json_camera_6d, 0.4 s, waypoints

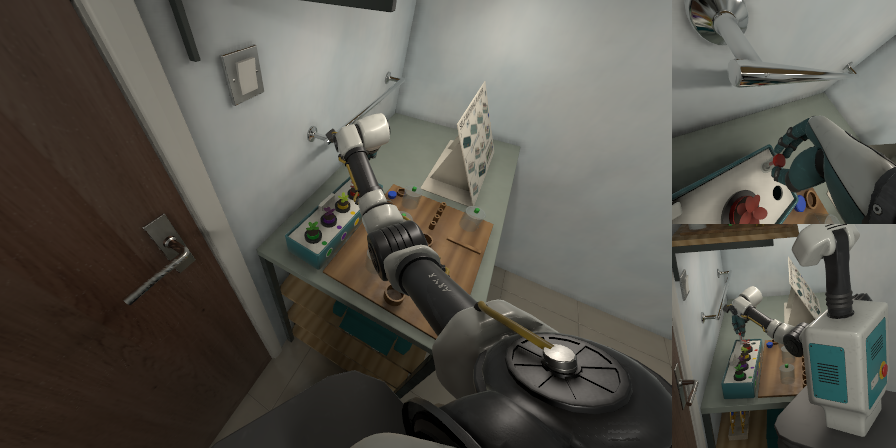R 75 -183 846, -2 63 77, 3 -77 63, 18, tips 15 29 125, 25 62 126, 7 63 126, -10 43 56, -22 42 51. Base. Head -28 45. Camera 623, 2 -67 -74
{"arm": {"position": [0.075, -0.183, 0.846], "rotation": [-0.999, -0.032, 0.003, 0.026, -0.774, 0.633], "gripper": 0.018, "thumb": [0.015, 0.029, 0.125], "index": [0.025, 0.062, 0.126], "middle": [0.007, 0.063, 0.126], "ring": [-0.010, 0.043, 0.056], "little": [-0.022, 0.042, 0.051]}, "base": [0.000, 0.000, 0.000], "head": [-0.489, 0.786]}

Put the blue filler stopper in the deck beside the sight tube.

{"arm": {"position": [0.093, -0.200, 0.823], "rotation": [-0.999, -0.032, 0.002, 0.026, -0.774, 0.632], "gripper": 0.034, "thumb": [0.015, 0.022, 0.125], "index": [0.024, 0.071, 0.125], "middle": [0.007, 0.071, 0.125], "ring": [-0.010, 0.041, 0.061], "little": [-0.021, 0.039, 0.056]}, "base": [0.000, 0.000, 0.000], "head": [-0.488, 0.786]}
